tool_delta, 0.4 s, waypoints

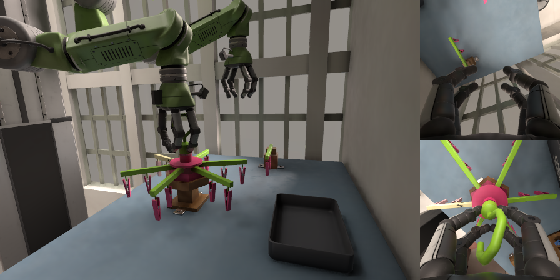R -81 133 546, 0 100 0, 60 0 -80, 23, tips 19 -19 146, 18 20 146, -18 7 142, -18 -6 142. L 100 25 839, 0 100 0, -70 0 71, 45, tips 18 31 147, 18 -30 146, -18 -30 146, -18 30 146. Base. Camera 283, -1 21 98, 100 5 0

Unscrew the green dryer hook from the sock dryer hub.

R500498500500500513502t500499500i500501500m500501500r500499500 L500500500500500500499t500500500i500500500m500500500r500500500 B500500500
